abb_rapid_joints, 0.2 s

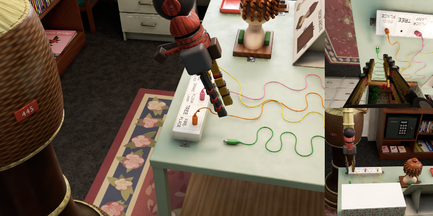R joints -31 25 47 91 -2 -2 2, 517 298 121, 30 17 -94, -51 86 -1, 26. Torso joints 409. Camera 905 -325 723, -52 57 -64, 77 63 -7
MoveAbsJ [-30.6,25.0,46.6,90.5,-1.9,-1.9,1.7], vmax, fine, tool0;
g_MoveTo 26.4;
Set_torso [408.7];

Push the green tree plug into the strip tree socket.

MoveAbsJ [-30.3,32.2,40.0,86.1,3.4,10.2,-3.6], vmax, fine, tool0;
